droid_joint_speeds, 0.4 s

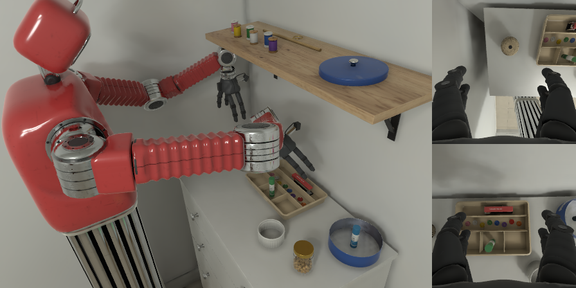R joints 84 18 -108 77 -122 57 -17, 664 -76 172, 50 0 -87, 1 -100 0, 126, tips 18 -74 147, 18 74 146, -18 74 147, -18 -74 146. L joints 56 23 -32 75 44 -115 114, 598 263 253, 0 0 -100, 0 -100 0, 126, tips 18 74 147, 18 -74 147, -18 -74 147, -18 74 147. Torso joints 716. Camera 59 -841 902, 32 77 -55, 89 -44 -10

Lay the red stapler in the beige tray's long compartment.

done
